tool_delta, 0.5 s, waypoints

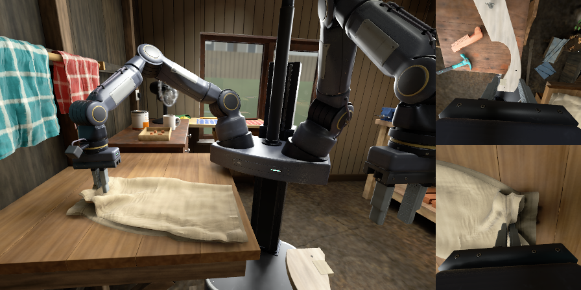R -332 309 545, 4 100 1, -99 4 -10, 5. L 311 208 305, 0 100 0, -99 0 -10, 44. Base. Camera 1156, 1 28 96, 100 -4 0

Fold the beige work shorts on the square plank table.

R500487480500500500501 L500500501501500500500 B499499500
